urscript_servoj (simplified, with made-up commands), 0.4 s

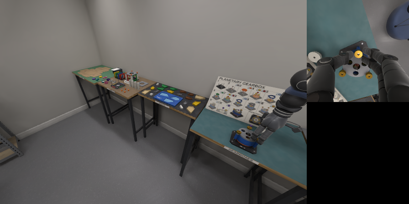R joints 13 121 -33 123 -59 16 12, 420 -686 97, -1 0 -100, -23 97 0, 23, tips 0 -24 177, 15 22 178, -15 22 178. Torso joints 579. Base. Camera 140 -25 614, 82 -15 -56, -18 -98 -1
servoj([0.2192, 2.1205, -0.5735, 2.1545, -1.0219, 0.2798, 0.2084])
rq_move(216)
set_thumb([0.000, -0.024, 0.177])
set_index([0.015, 0.022, 0.178])
set_middle([-0.015, 0.022, 0.178])
set_torso([0.579])
set_base([0.000, 0.000, 0.0000])

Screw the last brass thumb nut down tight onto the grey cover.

servoj([0.1614, 2.1679, -0.5766, 2.1559, -0.9422, 0.3010, -0.5700])
set_torso([0.580])
set_base([0.000, 0.000, -0.0001])
